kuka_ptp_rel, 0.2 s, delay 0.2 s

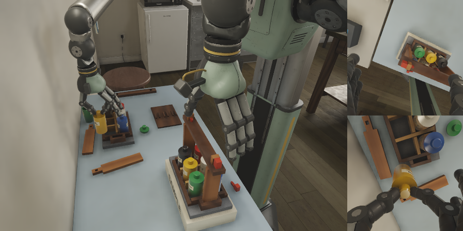R joints 94 32 -110 83 -72 7 -11, 580 -210 175, -3 2 -100, -88 47 4, 11, tips 0 -15 144, 23 78 145, 0 13 145, -23 78 145. L joints 138 47 -131 122 -71 25 -107, 455 264 365, 0 0 -100, 9 -100 0, 126, tips 0 76 145, 23 -74 147, 0 -74 147, -23 -74 147. Torso joints 836. Base. Camera 717 552 657, -42 -71 -57, -86 51 0

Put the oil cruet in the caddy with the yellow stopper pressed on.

R: PTP_REL {A1 -0.65, A2 5.20, A3 -0.20, A4 2.75, A5 0.73, A6 -1.43, A7 6.84}
R: GRIP(0.0)
L: PTP_REL {A1 0.04, A2 -0.06, A3 -0.01, A4 -0.26, A5 -0.07, A6 0.18, A7 -0.22}
SET_torso({t1 -1.3})
